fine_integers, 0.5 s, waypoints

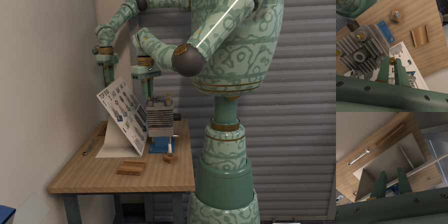R 477 -274 271, 0 0 -100, -58 -82 0, 24. L 337 19 245, 1 0 -100, 85 52 1, 12. Base. Camera 461 979 485, -20 -93 -31, -97 22 -4
47748,-27371,27109,29914,-9525,6,2376,33657,1867,24480,15282,27362,29,1233,0,0,0

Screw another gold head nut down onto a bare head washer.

47748,-27373,27115,29911,-9529,57,2376,32496,-1351,25604,12096,28975,-79,935,-1,3,1
